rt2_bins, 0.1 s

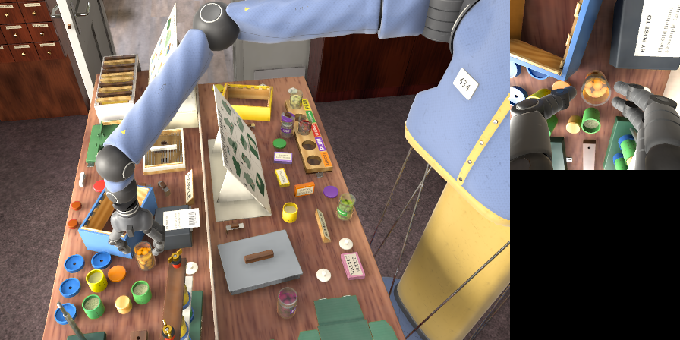R 878 -320 875, 0 -1 -100, -96 29 0, 64, tips 0 -44 177, 15 42 178, -15 42 178. Base. Camera 856 487 1956, -27 -64 -72, -92 39 0

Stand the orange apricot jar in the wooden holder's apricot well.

0 128 128 125 128 128 128 148 128 128 128 128 128 128 128 128 128 128 128 128
